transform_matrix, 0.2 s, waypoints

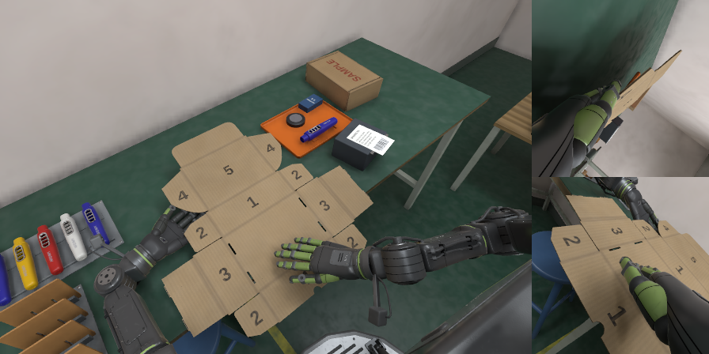R 301 19 746, 14 10 -98, 77 61 17, 28, tips 55 104 74, 26 141 101, 5 154 102, -18 145 97, -39 123 85. L 575 211 859, 12 -79 60, -46 50 74, 16, tips 55 -104 75, 26 -142 100, 4 -128 120, -15 -125 114, -39 -123 85. Base. Camera 117 237 1445, 56 -30 -77, -50 -87 -3
right matrix: -0.621 0.771 0.143 0.301 0.784 0.612 0.101 0.019 -0.009 0.175 -0.985 0.746; gripper: 0.028; thumb: 0.055 0.104 0.074; index: 0.026 0.141 0.101; middle: 0.005 0.154 0.102; ring: -0.018 0.145 0.097; little: -0.039 0.123 0.085
left matrix: 0.883 -0.455 0.117 0.575 0.361 0.498 -0.788 0.211 0.301 0.738 0.604 0.859; gripper: 0.016; thumb: 0.055 -0.104 0.075; index: 0.026 -0.142 0.100; middle: 0.004 -0.128 0.120; ring: -0.015 -0.125 0.114; little: -0.039 -0.123 0.085
base: 0.000 0.000 0.000

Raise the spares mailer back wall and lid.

right matrix: -0.520 0.835 0.178 0.334 0.854 0.513 0.088 0.063 -0.017 0.197 -0.980 0.746; index: 0.026 0.143 0.097; ring: -0.018 0.145 0.096; little: -0.040 0.123 0.085
left matrix: 0.883 -0.456 0.115 0.576 0.360 0.498 -0.789 0.211 0.302 0.738 0.603 0.859; thumb: 0.056 -0.104 0.075; index: 0.027 -0.143 0.097; middle: 0.004 -0.129 0.119; ring: -0.014 -0.125 0.113; little: -0.040 -0.123 0.085
